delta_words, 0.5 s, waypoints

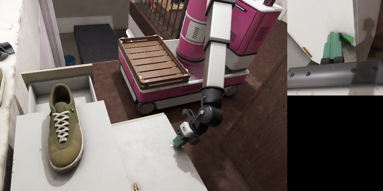R 218 706 444, -50 86 -14, 82 52 23, 0. Camera 729, 8 70 71, 99 -11 0

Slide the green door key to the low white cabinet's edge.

R left 6 down 4 near 1 cw 3
